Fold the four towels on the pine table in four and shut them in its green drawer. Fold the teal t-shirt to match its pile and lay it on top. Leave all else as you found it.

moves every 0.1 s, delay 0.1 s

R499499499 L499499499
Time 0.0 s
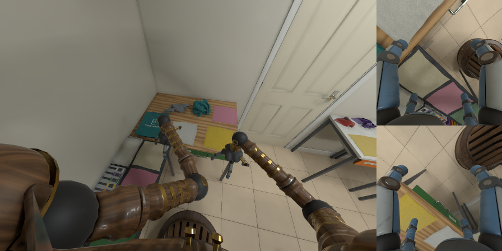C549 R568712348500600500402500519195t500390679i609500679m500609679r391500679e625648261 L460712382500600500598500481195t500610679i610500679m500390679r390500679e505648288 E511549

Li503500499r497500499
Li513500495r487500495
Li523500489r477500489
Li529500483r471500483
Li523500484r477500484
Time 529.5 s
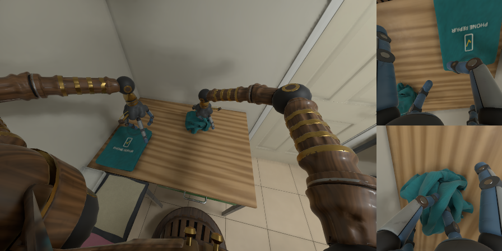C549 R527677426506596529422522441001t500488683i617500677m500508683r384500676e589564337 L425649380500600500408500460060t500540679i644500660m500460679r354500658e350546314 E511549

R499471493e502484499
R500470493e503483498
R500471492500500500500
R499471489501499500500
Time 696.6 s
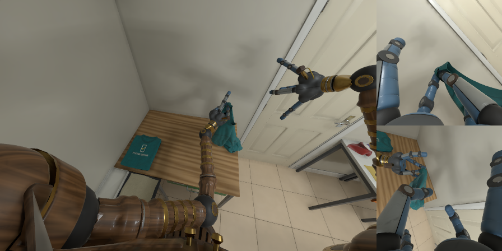C549 R613594388464560572590501544051t500465679i645500658m500535679r356500659e655614254 L566645424559477577579500439000t500509683i615500677m500491684r385500677e511649266 E511549

R492505486509489494500
R489505485509489495500
R487507485510491498500
R485508486511494503500
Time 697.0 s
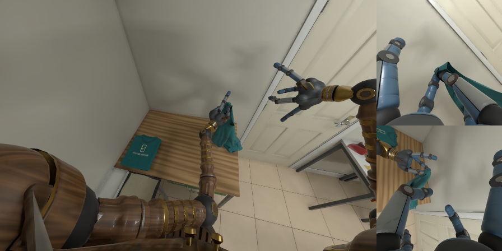C549 R610596382457553574581487557051t500465679i646500658m500535679r356500659e651624247 L566645424559478577579500439000t500509683i615500677m500491684r385500677e511649266 E511549

R482508486512495507500e474541481
R479507486513496508500
R479508487513496509500
R478509487512496509500
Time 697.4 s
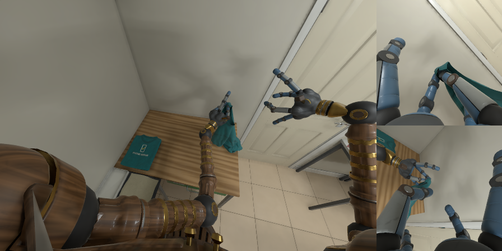C549 R602599377448534579579483559051t500465679i646500657m500535679r356500659e636643239 L566645424559477577579500439000t500509683i615500677m500491684r385500677e511649266 E511549

R479507488511496508500
R483505491509497506500
R488503494506498504500
R494501496
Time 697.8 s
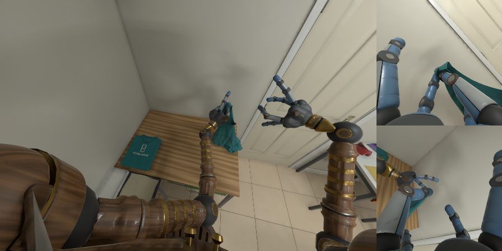C549 R595602373442515580578482560051t500465679i646500657m500535679r356500659e622657236 L566645424559477577579500439000t500509683i615500677m500491684r385500677e512649266 E511549

hold
hold
R498499499
hold
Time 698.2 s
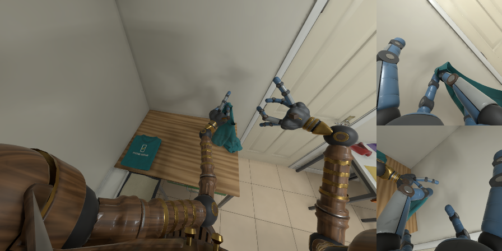C549 R594602372441514580578482560051t500465679i646500657m500535679r356500659e621657236 L566645424559478577579500439000t500509683i615500677m500491684r385500677e512649266 E511549

hold
hold
hold
hold
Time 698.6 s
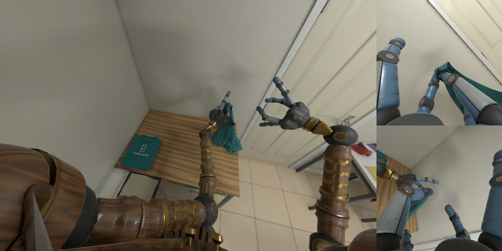C549 R594602372441514580578482561051t500465679i646500657m500535679r356500659e621657236 L566645424559478577579500439000t500509683i615500677m500491684r385500677e512649266 E511549

hold
hold
hold
hold
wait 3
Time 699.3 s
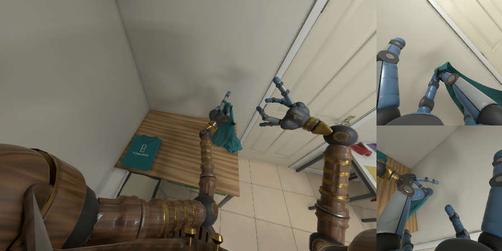C549 R594602372441514580578482561051t500465679i646500657m500535679r356500659e621657236 L566645424559478577579500439000t500509683i615500677m500491684r385500677e512649266 E511549

hold
hold
L492498495501499499500
L484497492502497498500
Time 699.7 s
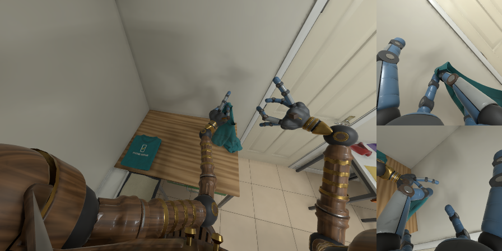C549 R594602372441514580578482561051t500465679i646500657m500535679r356500659e621657236 L565645424559477578580500440000t500509683i615500677m500491684r385500677e511649265 E511549

L475496488504495498500
L470495484505494498500
L467495483505494497500
L467495484505493496500
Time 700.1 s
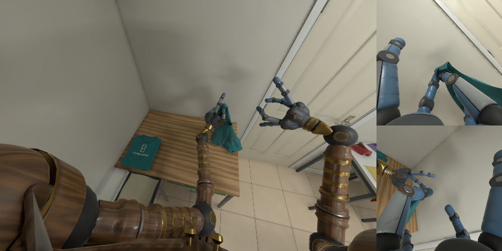C549 R594602372441514580578482561051t500465679i646500657m500535679r356500659e621657236 L553643418552471580584501446000t500509683i615500677m500491683r385500677e508653258 E511549

L467495484505493496500e502500484
L467495484505493497500e504498485
L467495484505493497500e504497486
L468495484506493497500e504496488
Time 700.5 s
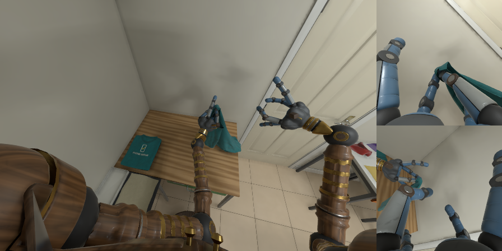C549 R594602373441514580578482561051t500465679i646500657m500535679r356500659e621657236 L539641411542463583589500455000t500509683i615500677m500491683r385500677e508653249 E511549

L474496487505495497500e505495492
L481497491503496497500
L489498495
hold
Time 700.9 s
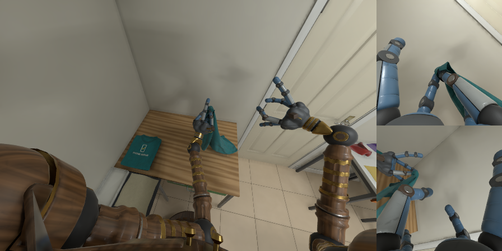C549 R594602373441514580578482561051t500465679i646500657m500535679r356500659e621657236 L531641408536458583592499460000t500509683i615500677m500491683r385500677e509652246 E511549

hold
hold
L499498499501500500500
hold
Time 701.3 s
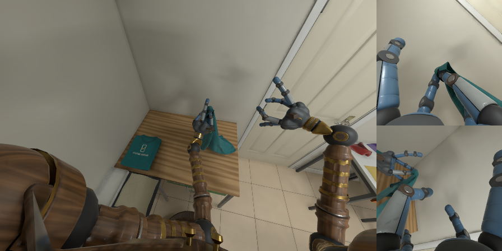C549 R594602373441514580578482561051t500465679i646500657m500535679r356500659e621657236 L531640408536458583592500460000t500509683i615500677m500491683r385500677e509652246 E511549

hold
hold
hold
L498499499e488509500
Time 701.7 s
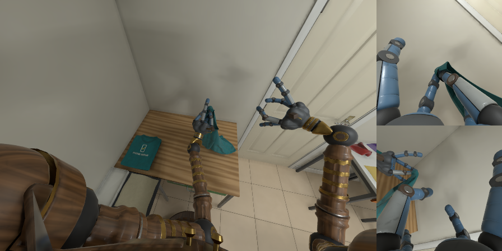C549 R594602373441514580578482561051t500465679i646500657m500535679r356500659e621657236 L531640408536458583592500460000t500509683i615500677m500491683r385500677e509652246 E511549

Le475519498
Le471521499
Le472518500
Le473516502
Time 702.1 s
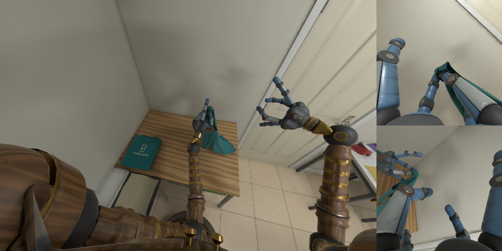C549 R594602373441514580578482561051t500465679i646500657m500535679r356500659e622657236 L531640408536458583592500460000t500509683i615500677m500491683r385500677e497661245 E511549

Le474515503
Le476513504
Le477511505
Le479510505
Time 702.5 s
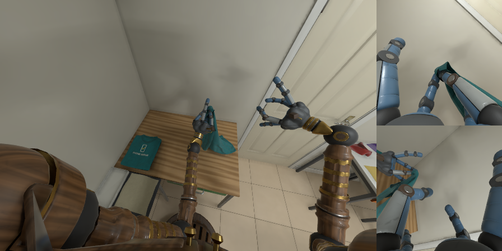C549 R594602373441514580578482561051t500465679i646500657m500535679r356500659e621657236 L531640408536458583592500460000t500509683i615500677m500491683r385500677e485667247 E511549

Le480509506
Le481508506
Le483506506
Le484506506
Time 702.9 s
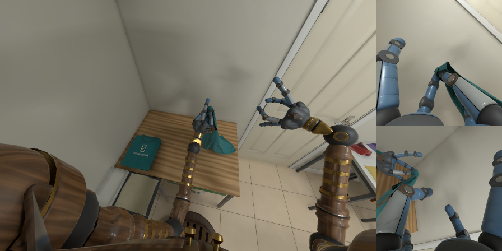C549 R594602373441514580578482561051t500465679i646500657m500535679r356500659e622657236 L531640408536458583592500460000t500509683i615500677m500491683r385500677e476671249 E511549

L499499498e486505506
Le492503504
L499499498
hold
